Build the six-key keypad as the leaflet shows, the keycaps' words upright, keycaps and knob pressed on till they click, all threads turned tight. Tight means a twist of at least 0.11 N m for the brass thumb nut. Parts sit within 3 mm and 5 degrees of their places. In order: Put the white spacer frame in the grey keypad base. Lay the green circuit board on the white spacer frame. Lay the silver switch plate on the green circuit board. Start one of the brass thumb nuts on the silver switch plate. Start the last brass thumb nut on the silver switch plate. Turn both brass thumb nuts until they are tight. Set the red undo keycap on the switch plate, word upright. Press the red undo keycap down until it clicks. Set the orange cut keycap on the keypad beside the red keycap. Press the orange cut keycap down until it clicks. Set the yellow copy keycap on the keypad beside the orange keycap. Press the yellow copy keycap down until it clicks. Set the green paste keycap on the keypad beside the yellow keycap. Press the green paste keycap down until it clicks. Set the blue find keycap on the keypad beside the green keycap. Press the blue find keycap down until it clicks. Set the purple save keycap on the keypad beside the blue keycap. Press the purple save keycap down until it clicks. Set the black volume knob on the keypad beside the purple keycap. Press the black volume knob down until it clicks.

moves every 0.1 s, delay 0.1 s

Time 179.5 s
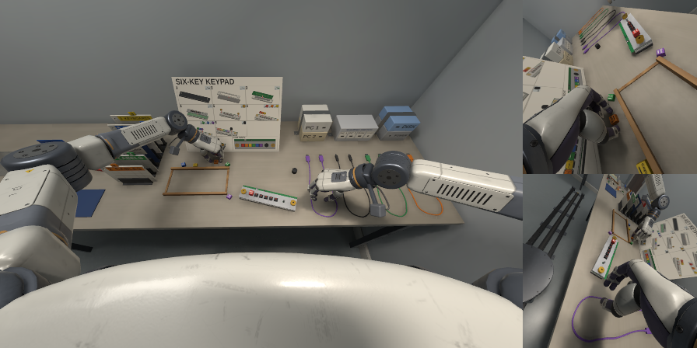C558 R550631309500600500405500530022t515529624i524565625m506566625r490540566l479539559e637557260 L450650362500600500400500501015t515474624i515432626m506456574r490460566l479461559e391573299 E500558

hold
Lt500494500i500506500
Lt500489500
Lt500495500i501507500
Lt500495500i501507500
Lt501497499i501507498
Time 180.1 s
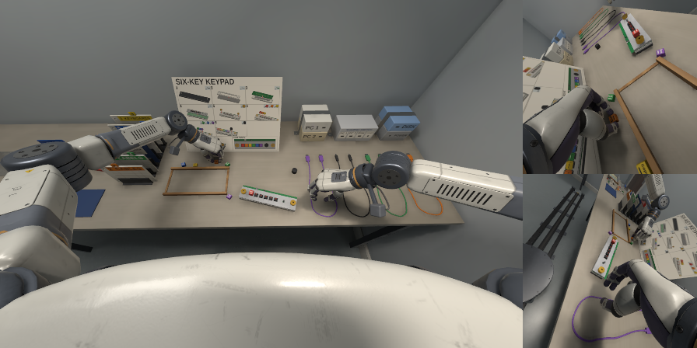C558 R550631309500600500405500530022t515529624i524565625m506566625r490540566l479539559e637557260 L450650362500600500400500501006t515467625i515437626m506456574r490460566l479461559e391573299 E500558

Lt501491497i502511496m500500498r500500498l500500498
Lt501486495i502515494m500500497r500500497
Lt501485495m500500497l501500497
Lm500500497r500500497
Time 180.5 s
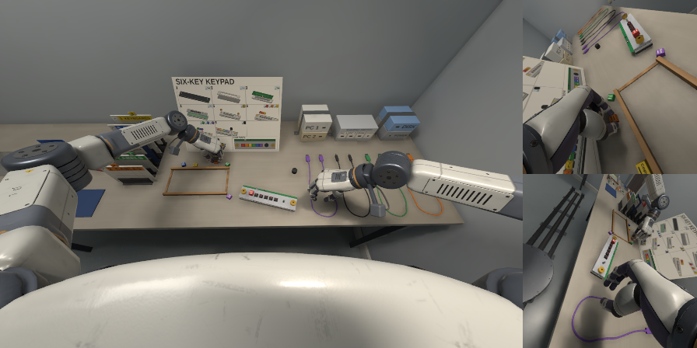C558 R550631309500600500405500530022t515529624i524565625m506566625r490540566l479539559e637557260 L450651362500600500400500501003t515466624i516440625m506456572r490460564l479461558e391573299 E500558

L500498500m500500497r500500497l501499498
L500493499m500500497r500500497l500500498
L499486494m500500497r500500497l500500498
L498481488e485486492
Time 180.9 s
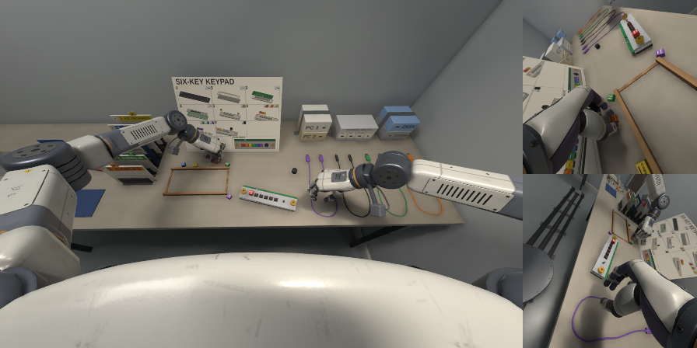C558 R550631309500600500405500530022t515529624i524565625m506566625r490540566l479539559e637557260 L450649362500600500400500501003t515466624i516440625m506456569r490460560l479460555e390571298 E500558

L496481477t502486495m500500497r500499497l500499498e478484485
L495485468e475486480
L494495461m500500497l500499498e474490475
L494503459m500500497r499499499
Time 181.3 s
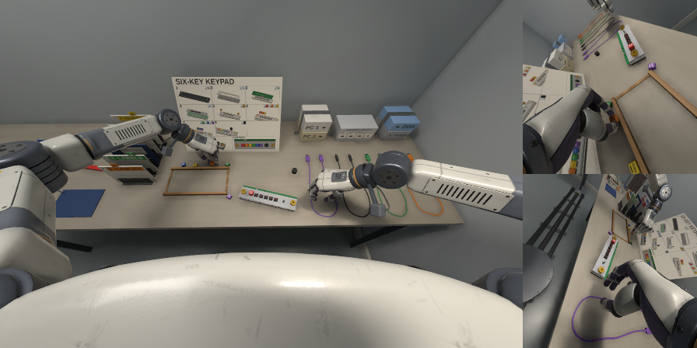C558 R550631309500600500405500530022t515529624i524565625m506566625r490540566l479539559e637557260 L448643352499600500400499501003t515466624i516440625m506456566r491459557l479459552e381566291 E500558

L495510463
L496515471
L497516482i502513496m500499499r500498499l500499499
L498516491
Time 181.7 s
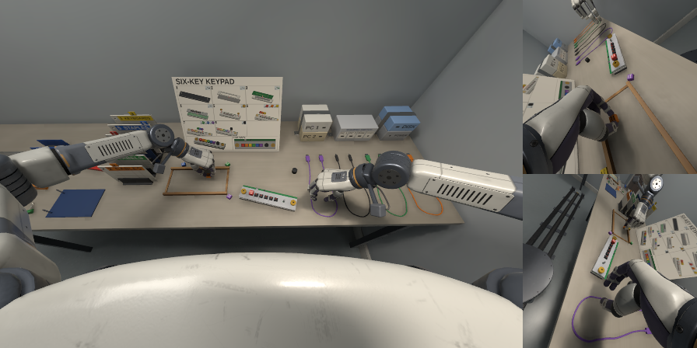C558 R550631309500600500405500530022t515529624i524565625m506566625r490540566l479539559e637557260 L446647339500600500400500501003t515466624i516440625m506456563r490458557l478459552e375567284 E500558

L499512497
L500507500
L501503500
L500502500
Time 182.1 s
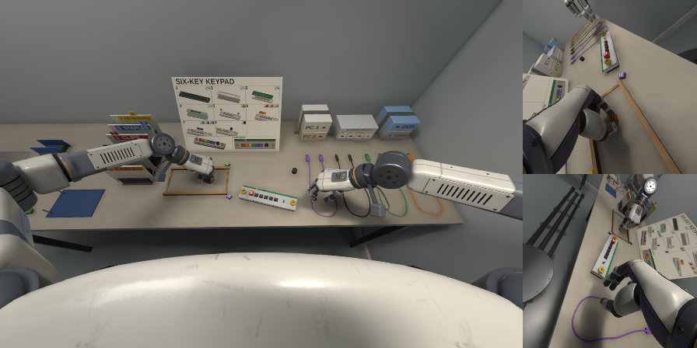C558 R550631309500600500405500530022t515529624i524565625m506566625r490540566l479539559e637557260 L446650337500600500400500501003t515465624i515440626m506455562r490457556l478458551e376568284 E500558

hold
hold
Lt501493498i501507498
Lt500499500i500500501
Lt500502500i500498500
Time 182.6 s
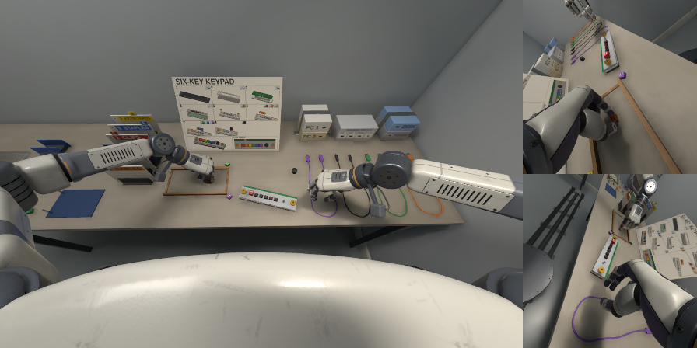C558 R550631309500600500405500530022t515529624i524565625m506566625r490540566l479539559e637557260 L446650337500600500400500501004t515466624i516440626m506455562r490457556l478458551e376568284 E500558

Lt500503500i499495500
Lt500507499i499491499m500500502r500501502l500501501
Lt500508500i499490500m500503504r500500504l501503503
Lt500505500i499491500m500501505r500501505l500501504
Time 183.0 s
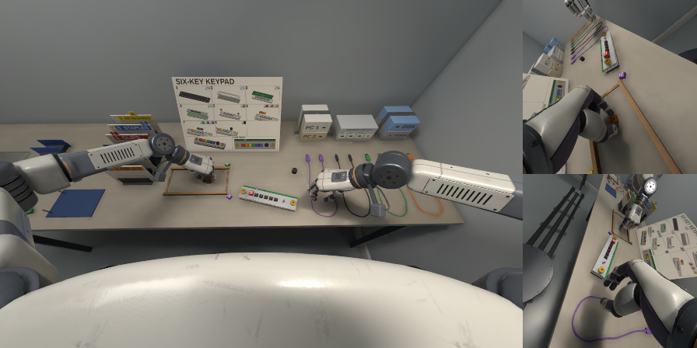C558 R550631309500600500405500530022t515529624i524565625m506566625r490540566l479539559e637557260 L446651337500600500400500501012t515472624i515436625m506455563r490457557l478459551e376568284 E500558

Li500493501m500502505r500503505l500501503
Lm500500507r500503504l501501505
Lt501495500i501502500m500500506r500501504l501501505
L500499500t501490498i501508498m500499502r500499501l501500502
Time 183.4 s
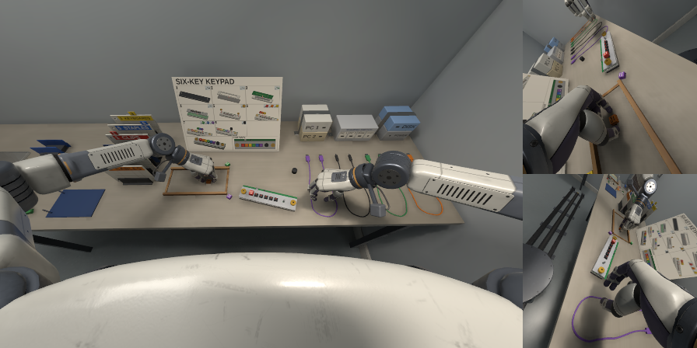C558 R550631309500600500405500530022t515529624i524565625m506566625r490540566l479539559e637557260 L446651337500600500400500501016t515475624i515430625m506457571r490460563l479461557e376568284 E500558

L500496500t502485497i502514497m500500497r500499498l500499498
L500490500500497500500t501489497l501500497
L500484500500494500500t499509502i498494502m500500502r500500502l500500502
L499481500500485500500t499512502i498491502m500500502r500501503l500501503
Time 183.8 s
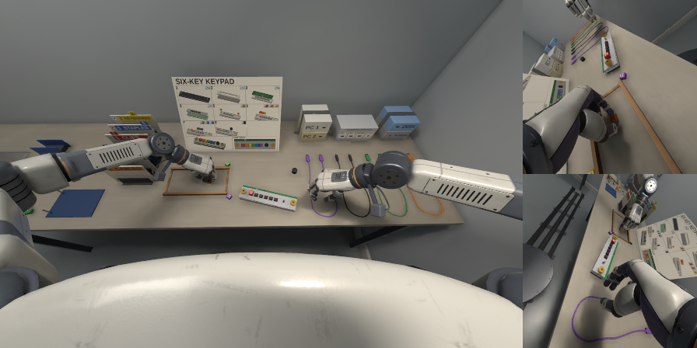C558 R550631309500600500405500530022t515529624i524565625m506566625r490540566l479539559e637557260 L446648337500600500400500498003t516466622i517439624m507457570r490459562l479461556e374566282 E500558

L497484500500473500500t499512502i498491502m500500502r500500502l500500502e487482486
L496490500500465500500t500504501i500497501m500500502r500500501l500500501e486483483
L496495500500464500500t500499500i500501500r500500501
L498498499500465500500m500499502e492499485
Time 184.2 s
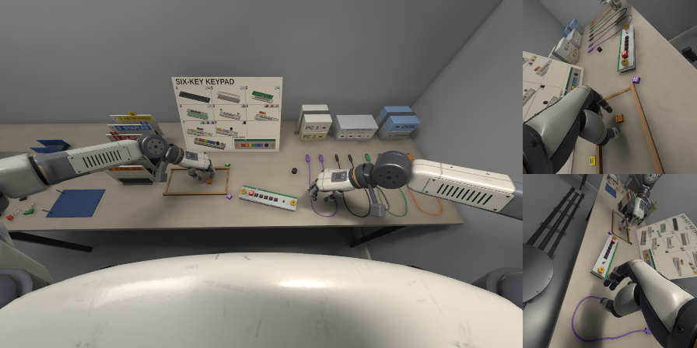C558 R550631309500600500405500530022t515529624i524565625m506566625r490540566l479539559e637557260 L445643337499600500407499463019t515477625i515430626m507457573r490460565l479461559e370561277 E500558

L498499499500465500500e493508483
L498500499500464500500e495521480
L497500501500462500500e498528481
L496500501501461500500e502533482
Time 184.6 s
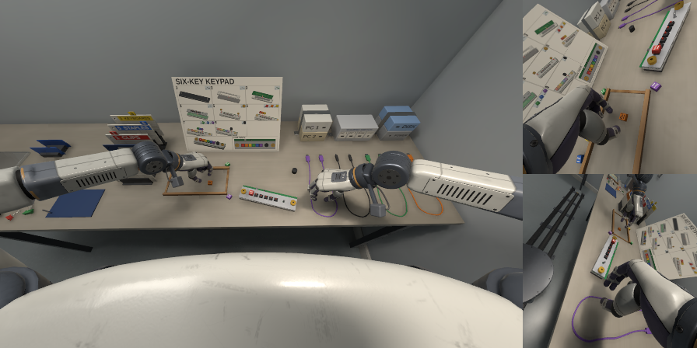C558 R550631309500600500405500530022t515529624i524565625m506566625r490540566l479539559e637557260 L444642337500600499434499425016t515475624i515431626m507456574r490460566l479461560e368567270 E500558

L496500502501458500500e506533488
L495500501501457500500
L497500502501465500500
L498500501500476501500
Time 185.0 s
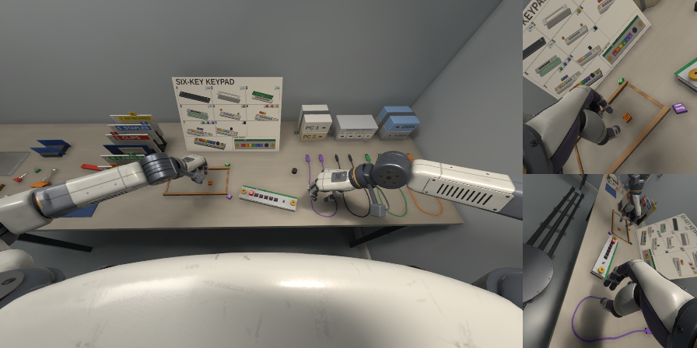C558 R550631309500600500405500530022t515529624i524565625m506566625r490540566l479539559e637557260 L442643337500600500484500401016t515475624i515431626m507456574r490460566l479461560e370578267 E500558

L499500501500488501500
hold
L500500500500499500500
hold
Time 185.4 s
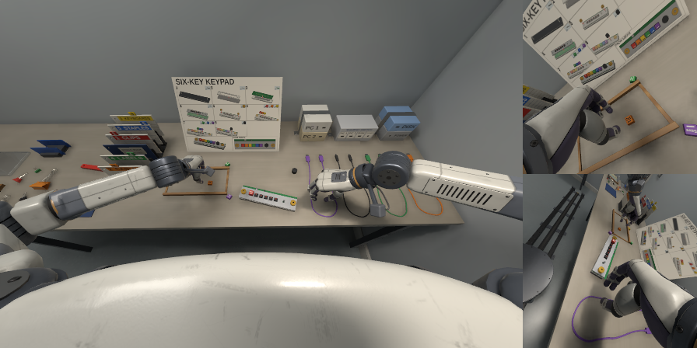C558 R550631309500600500405500530022t515529624i524565625m506566625r490540566l479539559e637557260 L442642337500600500499500400016t515475624i515431626m507456574r490460566l479461560e372580268 E500558

hold
L503502499
L507505498
L511510496500501500500
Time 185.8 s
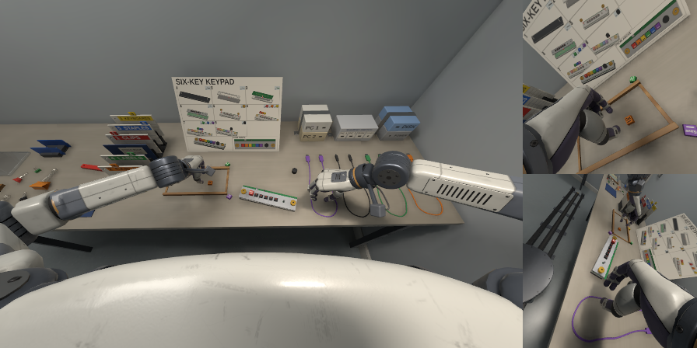C558 R550631309500600500405500530022t515529624i524565625m506566625r490540566l479539559e637557260 L443643337500600500500500400016t515475624i515431626m507456574r490460566l479461560e373581269 E500558

L514513496
L511516497
L507515498
L503512499
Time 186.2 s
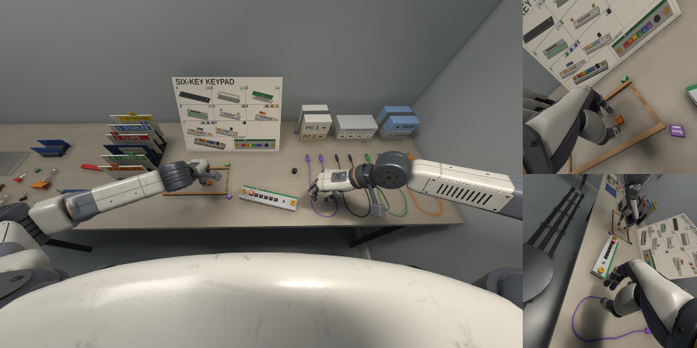C558 R550631309500600500405500530022t515529624i524565625m506566625r490540566l479539559e637557260 L447648336500600500499500400016t515475624i515431626m507456574r490460566l479461560e375586270 E500558

L501507499500501500500
L500504500
hold
hold
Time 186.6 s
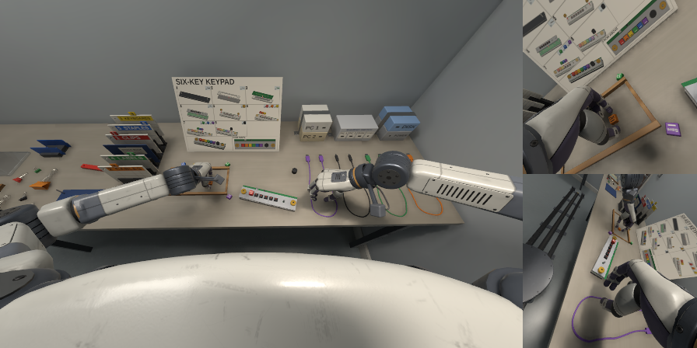C558 R550631309500600500405500530022t515529624i524565625m506566625r490540566l479539559e637557260 L448651336500600500498500400016t515475624i515432626m507456574r490460566l479461560e376587270 E500558

hold
Lt500489500i501511500
Lt500496499i500505499m500500499
Lt501491498i501511497m500500497r500499498l500500498
Lt501486496i502515495r500500497l501500497
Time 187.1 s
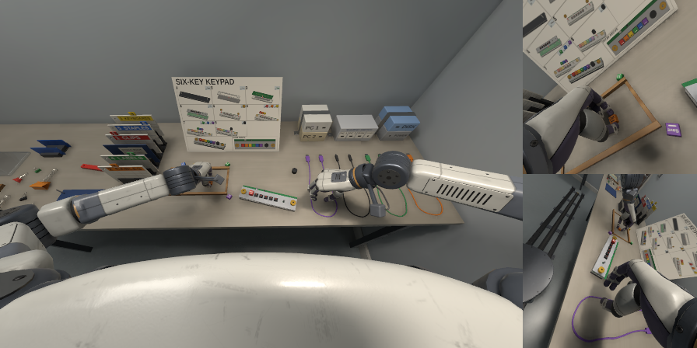C558 R550631309500600500405500530022t515529624i524565625m506566625r490540566l479539559e637557260 L448651336500600500498500400006t515468624i516439625m507456573r490460566l479461559e376587269 E500558

Lm500500497r500500497
Lm500500497r500500497l501499497
L500499501m500500497r500500497
L500496501m500500497r500500497l500500498
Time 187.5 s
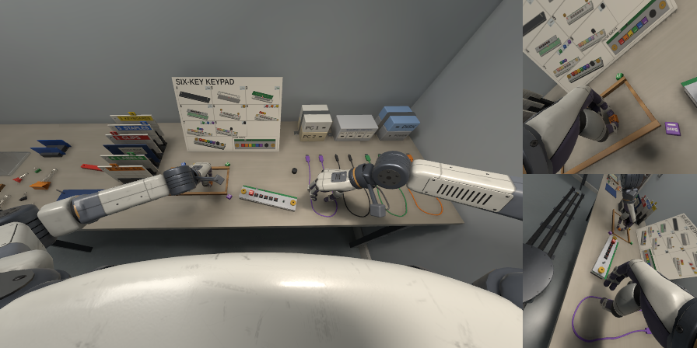C558 R550631309500600500405500530022t515529624i524565625m506566625r490540566l479539559e637557260 L448651335500600500498500400004t515467624i516441625m507456569r490460561l479460555e376587269 E500558

L504490499t502487496m500500497r500500497l500500498
L511483496500501500500
L524478492500504500500m500500497r500499497l500499498
L539476487500507500500e515507519
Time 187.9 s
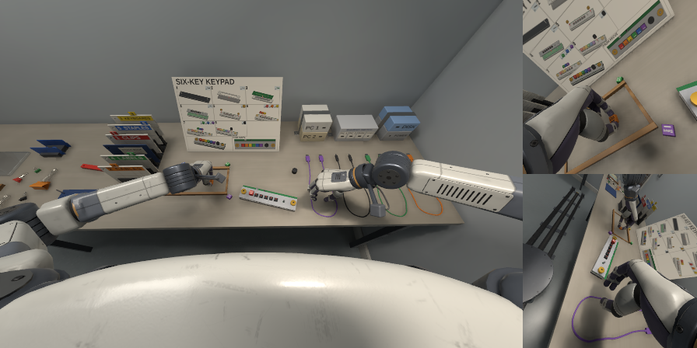C558 R550631309500600500405500530022t515529624i524565625m506566625r490540566l479539559e637557260 L452645334500600500496500400003t515467624i516441625m507456566r491459558l479460553e377587271 E500558

L553478482500509500500m500500497l500499498e525514526
L562483480500510500500m500499498r499499499e535521530
L564490479500510500500e542525529
L561496480500510500500e544524526
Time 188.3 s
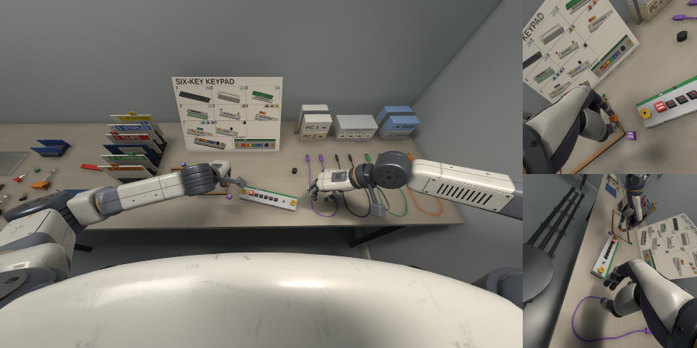C558 R550631309500600500405500530022t515529624i524565625m506566625r490540566l479539559e637557260 L474638327500600500484500401004t515467624i516441625m507455563r490458557l478459551e389594282 E500558

L551500482500508500500r500498499l500499500e540520520
L538502487500506500500
L522503492500504500500
L511504496
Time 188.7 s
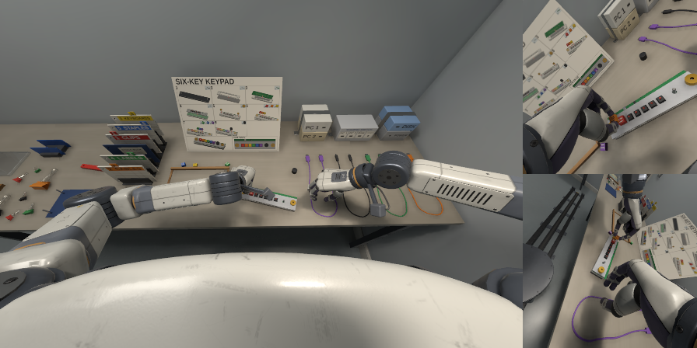C558 R550631309500600500405500530022t515529624i524565625m506566625r490540566l479539559e637557260 L491638321500600500475500403004t515467624i516441625m507455563r490457556l478458551e401600288 E500558

L502503499
hold
hold
hold
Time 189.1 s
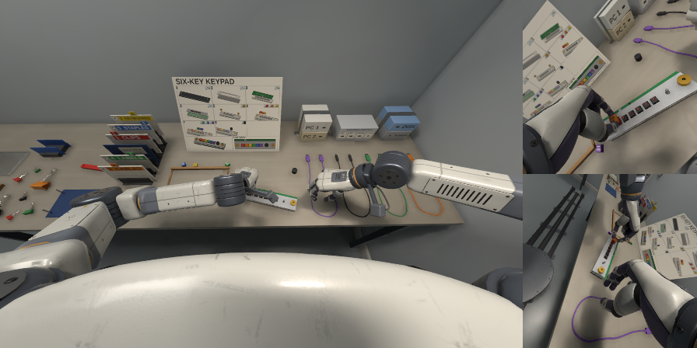C558 R550631309500600500405500530022t515529624i524565625m506566625r490540566l479539559e637557260 L491639321500600500474500403004t515467624i516441625m507455563r490457556l478458551e402601288 E500558

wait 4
L501500500
L503499500500499500500
L505498499
L506498498500499500500
L507500498500499500500
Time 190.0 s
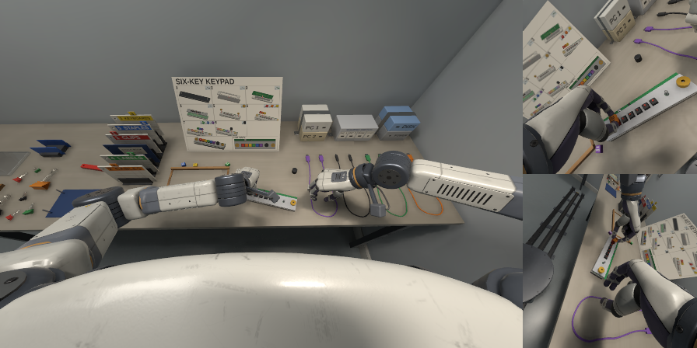C558 R550631309500600500405500530022t515529624i524565625m506566625r490540566l479539559e637557260 L492638320500600500475500403004t515467624i516441625m507455563r490457556l478458551e404601288 E500558

L507503498
L506507499500499500500
L503510499
L502510499
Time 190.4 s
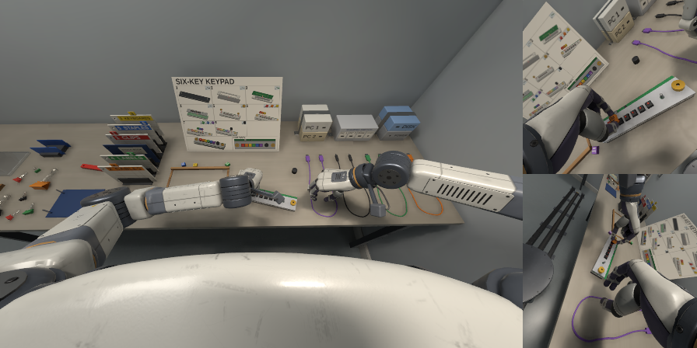C558 R550631309500600500405500530022t515529624i524565625m506566625r490540566l479539559e637557260 L495640320500600500476500403004t515467624i516441625m507455563r490457556l478458551e406603288 E500558

L501509500
L500507500
L500505500
hold
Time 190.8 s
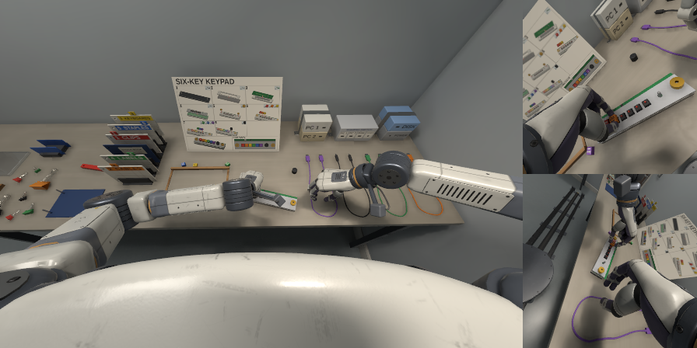C558 R550631309500600500405500530022t515529624i524565625m506566625r490540566l479539559e637557260 L495643320500600500476500403004t515467624i516441625m507455563r490457556l478458551e406604287 E500558

hold
Lt501494498i501506498
Lt500501500i500501500
Lt500502500i500498500
Lt500504500i500496500
Lt500506500i499493500m500500502r500501502l500501501
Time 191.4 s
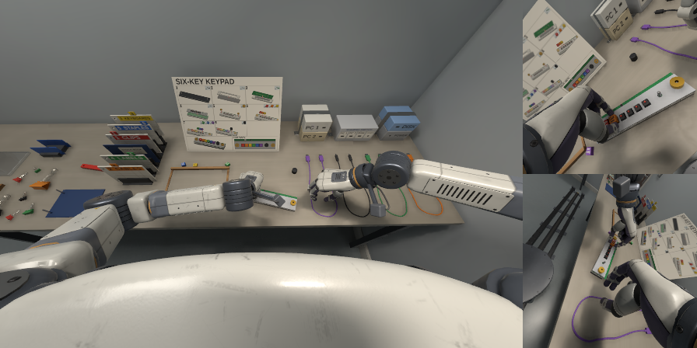C558 R550631309500600500405500530022t515529624i524565625m506566625r490540566l479539559e637557260 L495644320500600500476500403008t515469624i516438625m507455563r490457556l478458551e406604287 E500558

Li499493500m500499504r500502505l501502505
Lm499500505r500501504l500501503
Li500499500m499502507r500503504l501501505
L500499500r500502504l500501504
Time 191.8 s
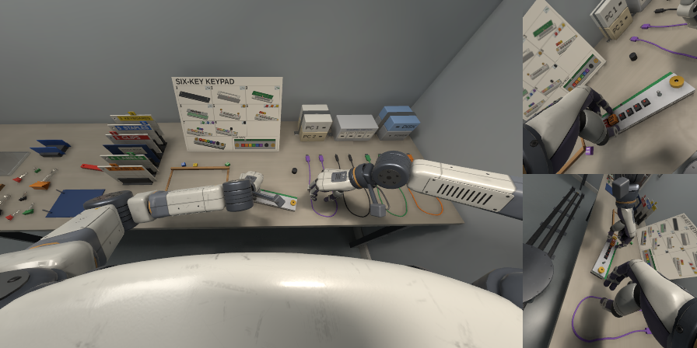C558 R550631309500600500405500530022t515529624i524565625m506566625r490540566l479539559e637557260 L495644320500600500476500403016t515474624i515431625m506456569r490459561l478460555e406604287 E500558

L500496500m500501504
L499493499r500500502
L499489497m500500502r500500502l501500501
L497490493e497496503
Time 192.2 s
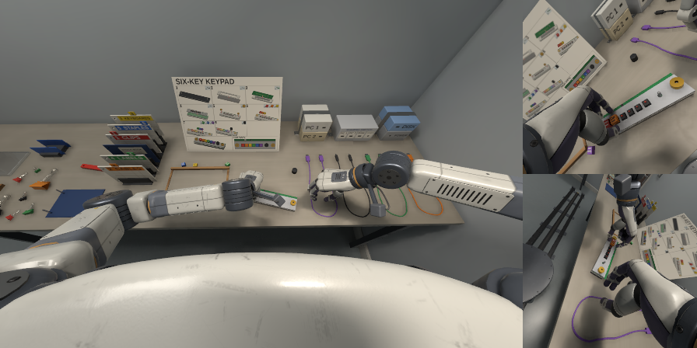C558 R550631309500600500405500530022t515529624i524565625m506566625r490540566l479539559e637557260 L495641319500600500476500403015t515474624i515432625m506457573r490460564l478461559e406604287 E500558

L496493489e495497500
L495498488m500499501r500499501
L496500490
L497500494
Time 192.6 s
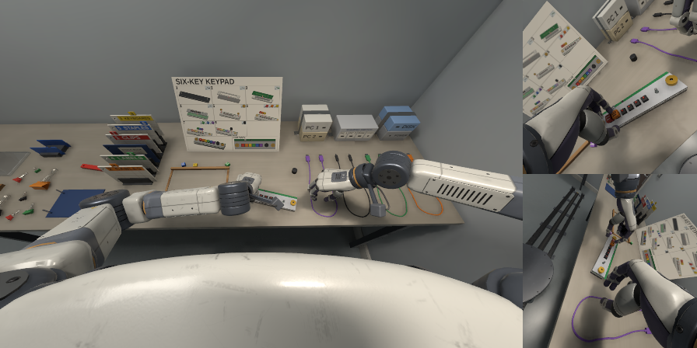C558 R550631309500600500405500530022t515529624i524565625m506566625r490540566l479539559e637557260 L493640315500600500476500403015t515474624i515432625m506457574r490460566l479461559e404603287 E500558

L499500497
hold
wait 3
L501502500
L502503500
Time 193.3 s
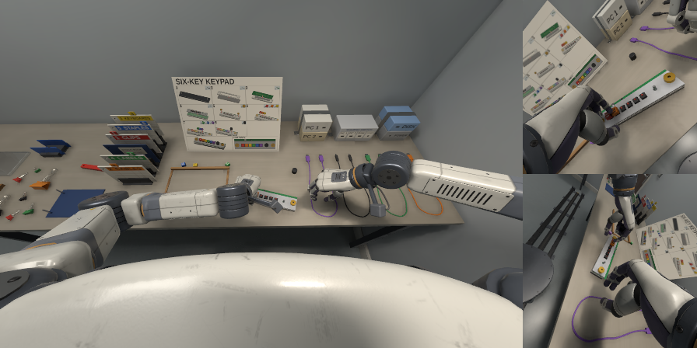C558 R550631309500600500405500530022t515529624i524565625m506566625r490540566l479539559e637557260 L493640314500600500476500403015t515474624i515432625m506456574r490460566l479461559e404603286 E500558

L501505500
L500505500
L500506499499500500500
L500508499i500499501
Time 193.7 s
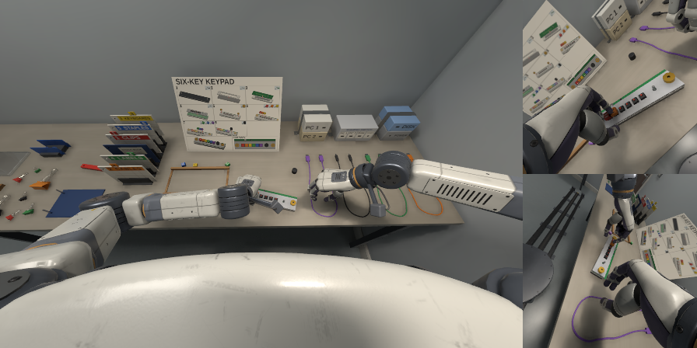C558 R550631309500600500405500530022t515529624i524565625m506566625r490540566l479539559e637557260 L494641315500600501476501403015t515474624i515433625m506456574r490460566l479461559e404604286 E500558

L500510499499500500500
L499511499
L499512498i500497501
L499512498
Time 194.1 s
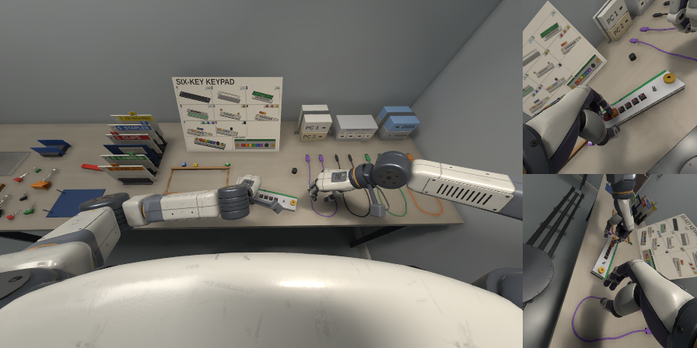C558 R550631309500600500405500530022t515529624i524565625m506566625r490540566l479539559e637557260 L494641315501600502477502403014t515474624i515434625m506456574r490460566l479461559e404604286 E500558

hold
Li500496502
Li499495502
hold
Li500494502
L499510498i500493502
L499507498
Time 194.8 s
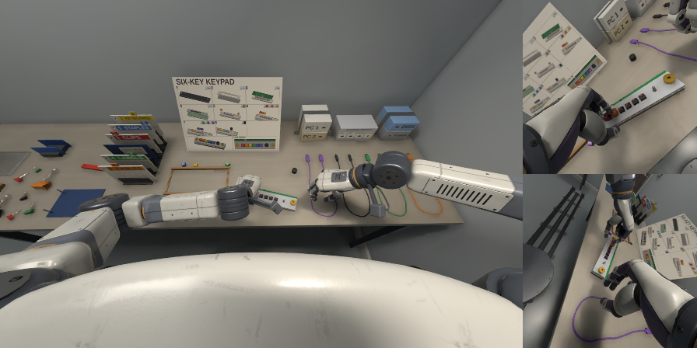C558 R550631309500600500405500530022t515529624i524565625m506566625r490540566l479539559e637557261 L494641315501600503477503403014t515474624i515434625m506456574r490460566l479461559e404604286 E500558

L498500500497501501500i500493502
L495491503497503501500
L487479510498507501500
L477469517499513501500i500501499e470467508
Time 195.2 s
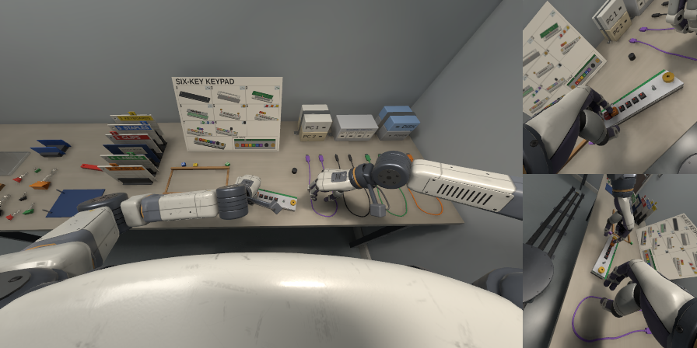C558 R550631309500600500405500530022t515529624i524565625m506566625r490540566l479539559e637557260 L492639315501600500474500403018t515474624i515427627m506456574r490460566l479461559e402601286 E500558

L467465523500519502500i500504498e456454504
L458466529501524502500e448446494
L454470532501526501500e448445484
L451475534501527501500
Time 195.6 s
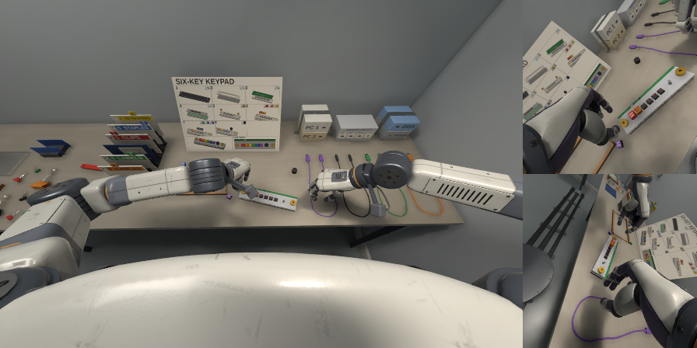C558 R550631309500600500405500530022t515529624i524565625m506566625r490540566l479539559e637557260 L479626325498600501449500414016t515474624i515431625m506456574r490460566l479461559e383582285 E500558

L451484534501528501500
L452495534501528501500
L451508534501527500500
L451519535501527500500
